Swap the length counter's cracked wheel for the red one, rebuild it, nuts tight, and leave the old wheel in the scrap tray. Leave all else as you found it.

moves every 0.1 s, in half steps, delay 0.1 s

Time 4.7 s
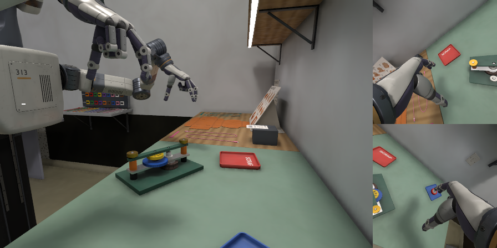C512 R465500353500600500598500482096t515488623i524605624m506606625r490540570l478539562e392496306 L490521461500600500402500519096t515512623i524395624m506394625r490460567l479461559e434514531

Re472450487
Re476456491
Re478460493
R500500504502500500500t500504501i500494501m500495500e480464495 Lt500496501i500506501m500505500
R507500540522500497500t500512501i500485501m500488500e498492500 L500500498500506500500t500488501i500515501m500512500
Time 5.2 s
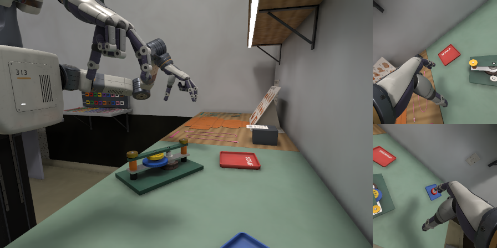C512 R464500353500600500598500482096t515488623i524605624m506606625r490540566l478539560e386485304 L490521461500600500402500519096t515512623i524395624m506394625r490460567l479461559e434514531

R512500588546498495500t500511501i500486501m500488500e516514508 L500500496500510500500t500489501i500514501m500512500
R512494638574500500500t500513500i500489500m500488500 L502500494500514500500t500487500i500511500m500512500
R505482668596502505500t500512500i500489500m500488500 L504500490500516500500t500488500i500511500m500512500
R493464674607504517500t500513500i500489500m500488500 L502500488500518500500t500487500i500511500m500512500
R480450661609506527500t500513500i500489500m501488500 L502500486500520500500t500487500i500511500m500512500
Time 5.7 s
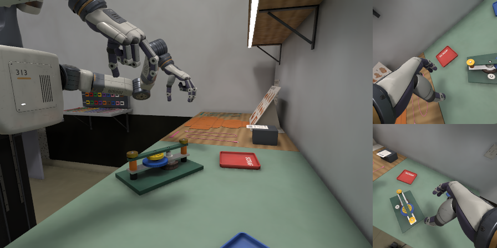C512 R466498380500589545598508483069t515504624i524587626m506590625r490540566l478539560e391488306 L490521460500600500404500527069t515496624i524413626m506411625r490460567l479461559e434514531

R476434639605508539500t500510500i500495500m501493500 L502500482500520500500t500490500i500505500m500506500
R473426619603508547500t500503500i500496500m500495500 L503500480500522500500t500497500i500504500m500505500
R479420597600508555500t500502500m500496500e525540519 L503500476500522500500t500498500m500504500
R482420577594508561500t500506499i499494499m500495499r500501499e525538523 L503500474498524500500t500493499i499506499m500505499r500500499
R490418558590506568500t500502500i500499500m500498500r500501500e525538525 L503500470498526500500t500498500i500501500m500502500
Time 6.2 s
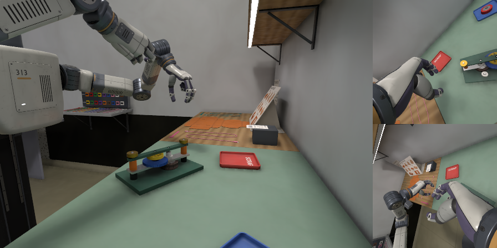C512 R460479416487518598587550502045t515516624i524576626m506577625r490540566l478539560e399500312 L490521456500600501410500545046t515484624i524424626m506423625r490460567l479461559e435515529

R495420544588504572500e523536525 L503502470500526500500t500490499i500505499m500505499r500500498l500500499
R507428528584502576500e517530520 L503504470500526500500t500502500i500498500m500499500r499500500l500501500
R514434516582502578500i500501500 L503504468500528500500i500498500r500500501
R524444503578500580500 L505504468500528500500r500500501l500500501
R530456495576498578500 L505508468500526500500
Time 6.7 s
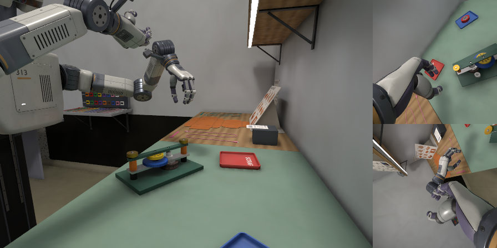C512 R461457426506442581545575550042t515519624i524575626m506575625r490541566l478539560e404507317 L491521448500600500423500564039t515479624i524426625m506426625r490460566l479461559e438515525

R540470489574498580500 L503510468500526500500
R544480485574496582500 L503512468500528500500
R549492479574496584500 L503512468498528500500
R553506475574496582500 L503514470498528500500
R555522474572498582500 L503516474500526498500
